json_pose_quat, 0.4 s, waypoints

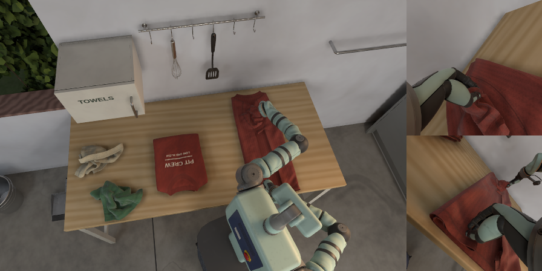R 227 219 817, 0 0 -100, 23 97 0, 2, tips 13 32 104, 17 47 105, 3 47 105. L 422 653 865, 0 0 -100, -40 -92 0, 0, tips 12 -38 101, 17 -49 105, 3 -47 103. Base. Camera -269 -76 2335, 18 43 -89, 92 -38 0
{"right": {"position": [0.227, 0.219, 0.817], "rotation": [0.001, -0.115, -0.993, 0.001], "gripper": 0.002, "thumb": [0.013, 0.032, 0.104], "index": [0.017, 0.047, 0.105], "middle": [0.003, 0.047, 0.105]}, "left": {"position": [0.422, 0.653, 0.865], "rotation": [0.000, -0.979, 0.202, 0.001], "gripper": 0.000, "thumb": [0.012, -0.038, 0.101], "index": [0.017, -0.049, 0.105], "middle": [0.003, -0.047, 0.103]}, "base": [0.000, 0.000, 0.000]}

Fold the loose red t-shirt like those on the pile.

{"right": {"position": [0.227, 0.219, 0.816], "gripper": 0.003, "index": [0.017, 0.048, 0.105]}, "left": {"position": [0.434, 0.652, 0.841], "rotation": [0.001, -0.979, 0.202, 0.000], "thumb": [0.017, -0.064, 0.086], "index": [0.016, -0.025, 0.093], "middle": [0.004, -0.039, 0.100]}}
